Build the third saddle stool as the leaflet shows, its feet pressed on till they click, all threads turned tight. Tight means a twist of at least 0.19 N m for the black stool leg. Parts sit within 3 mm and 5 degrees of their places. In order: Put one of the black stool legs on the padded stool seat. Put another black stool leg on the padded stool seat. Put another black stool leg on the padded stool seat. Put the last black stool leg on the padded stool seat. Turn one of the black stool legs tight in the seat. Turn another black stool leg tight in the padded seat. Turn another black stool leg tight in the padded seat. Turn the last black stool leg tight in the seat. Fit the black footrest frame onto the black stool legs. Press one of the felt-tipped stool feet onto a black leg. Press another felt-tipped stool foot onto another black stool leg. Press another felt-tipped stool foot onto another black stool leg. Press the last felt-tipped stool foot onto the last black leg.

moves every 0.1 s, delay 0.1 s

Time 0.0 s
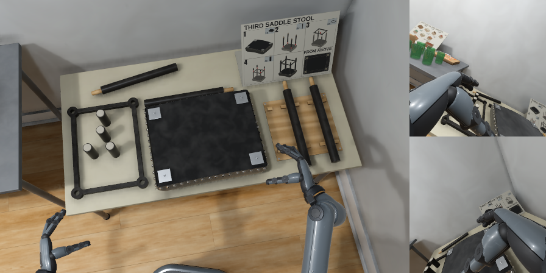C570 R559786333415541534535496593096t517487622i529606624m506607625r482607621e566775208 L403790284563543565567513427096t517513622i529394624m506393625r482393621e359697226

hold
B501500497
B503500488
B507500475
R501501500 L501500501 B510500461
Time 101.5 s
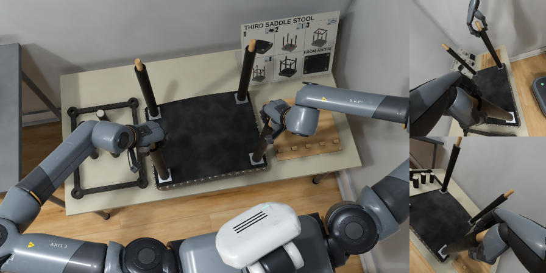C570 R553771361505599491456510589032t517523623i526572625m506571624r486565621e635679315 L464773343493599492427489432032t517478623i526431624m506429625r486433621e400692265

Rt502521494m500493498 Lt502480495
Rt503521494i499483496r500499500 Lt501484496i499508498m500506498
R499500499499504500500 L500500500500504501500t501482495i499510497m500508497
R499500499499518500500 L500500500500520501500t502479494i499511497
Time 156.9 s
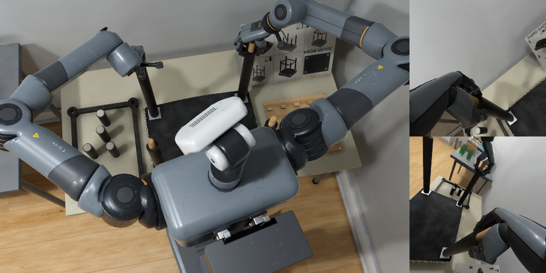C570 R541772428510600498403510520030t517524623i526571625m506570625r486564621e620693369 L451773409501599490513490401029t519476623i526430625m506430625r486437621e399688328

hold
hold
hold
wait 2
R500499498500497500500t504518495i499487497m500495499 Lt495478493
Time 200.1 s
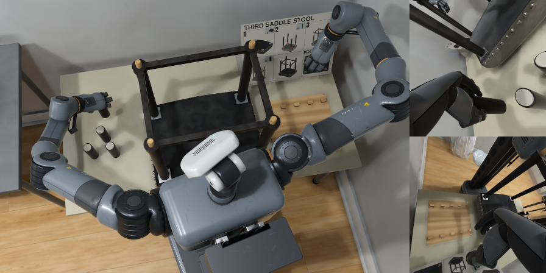C570 R607794435513593536446537424053t517512623i527581624m506581624r484582621e624720357 L399847414490593534405501469029t516475623i526431624m506428625r486435621e395753322

L531446524496508495500
L533447523497507496500
L535447522497506496500
L536447520498506495500
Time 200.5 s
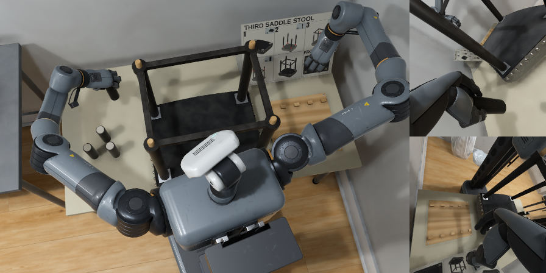C570 R607794435513593536446537424053t517512623i527581624m506581624r484582621e624720357 L412824425499596529402506479029t516475623i526431624m506428625r486435621e399742331

L537448518498506494500e514478515
L539449515499506494500t504478494i499512497
L540449514499506495500
L542450512499506495500
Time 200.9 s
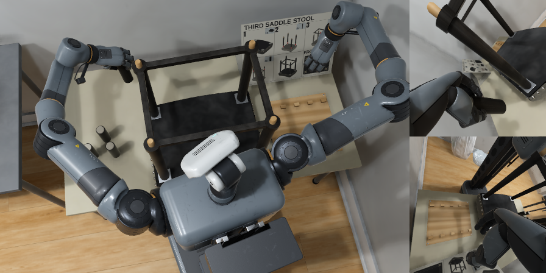C570 R607794435513593535446537424053t517512623i527581624m506581624r484582621e624721357 L429801433509596526402513488029t517475623i526431624m506428625r486435621e405733337

L543450511500505495500
L544451508500505494500
L545451506500505494500
L545453504500504495500
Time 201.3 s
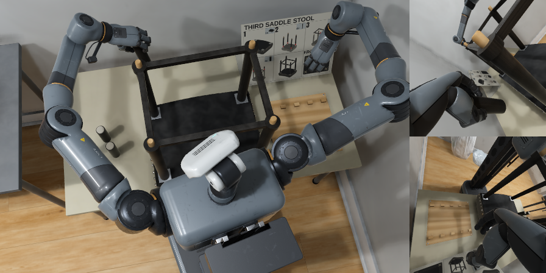C570 R607794435513593536446537424053t517512623i527581624m506581624r484582621e624721357 L448780437519595524402520496029t518475623i526431625m506428625r486435621e411726342

L548454502501504495500e516481508
L549456500501505496500e518481507
L550457499501505496500e519483507
L551458497502504496500
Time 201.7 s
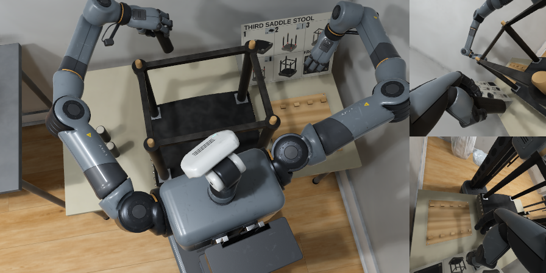C570 R607794435513593536446537424053t517512623i527581624m506581624r484582621e624721357 L469760438527594523404527503029t518475623i526431625m506428625r486435621e418718346

L552460495502504497500
L553463493502504498500
L555464491503504499500
L558467489504504500500
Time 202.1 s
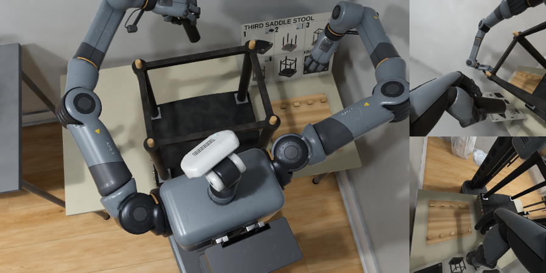C570 R607794435513593536446537424053t517512623i527581624m506581624r484582621e624721357 L492742436532592523405530509029t518475623i526431625m506428625r486435621e427711348

L559471488504504501500
L560477486505504504500
L560482486506504506500e536480500
L557491487507504509500
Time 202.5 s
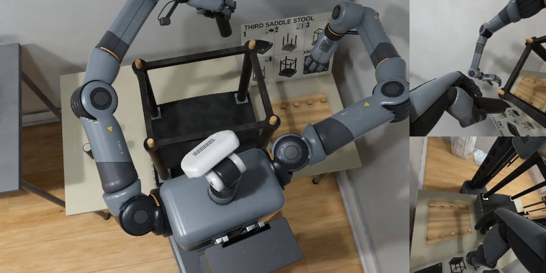C570 R607794435513593535446537424053t517512623i527581624m506581624r484582621e624721357 L517730431531591527405527517029t518475623i526431625m506428625r486435621e439704350

L549500488508504511500
L534509492508503512500t502479494m500510497
L519513496507503511500
L508510498504502506500
